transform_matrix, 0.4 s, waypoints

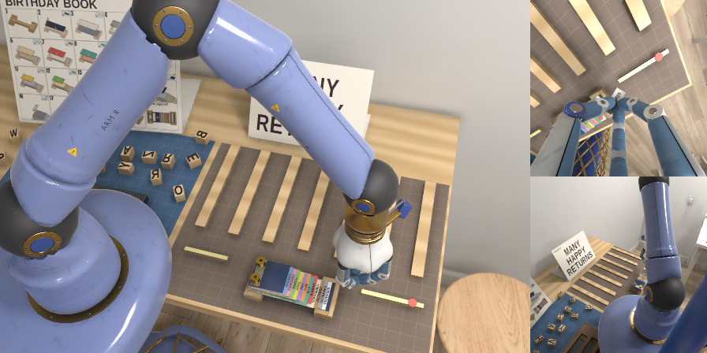R 349 -343 85, 0 0 -100, -69 -72 0, 3, tips 0 -15 147, 7 4 146, -6 3 147. Base. Camera -47 -514 896, 46 42 -78, 60 -80 -7
matrix: 0.722 -0.692 0.000 0.349 -0.692 -0.722 -0.004 -0.343 0.003 0.003 -1.000 0.085; gripper: 0.003; thumb: 0.000 -0.015 0.147; index: 0.007 0.004 0.146; middle: -0.006 0.003 0.147
base: 0.000 0.000 0.000

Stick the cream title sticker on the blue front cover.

matrix: 0.989 -0.150 -0.004 0.318 -0.150 -0.989 0.004 -0.294 -0.005 -0.004 -1.000 0.084; gripper: 0.000; thumb: 0.000 -0.010 0.144; index: 0.000 0.000 0.142; middle: 0.002 -0.001 0.142
